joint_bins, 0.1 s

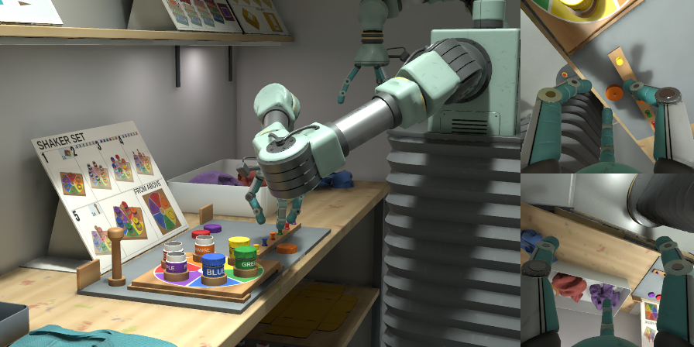R joints -27 133 28 114 -81 84 105, 408 -325 306, 0 0 -100, 0 100 0, 142, tips 0 -82 147, 71 41 147, -71 41 147. L joints 46 51 -47 127 -163 141 16, 379 263 90, -1 0 -100, 99 14 -1, 53, tips 0 35 146, 30 -17 146, -30 -17 146. Torso joints 397. Base. Camera -368 1642 447, 49 -86 -16, -87 -50 0

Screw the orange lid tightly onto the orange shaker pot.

128 128 128 128 128 128 128 255 128 128 128 128 128 128 128 128 128 131 123 120 128 127 124 176 96 128 128 128 128 128 128 128 128 128 128 128 128 128
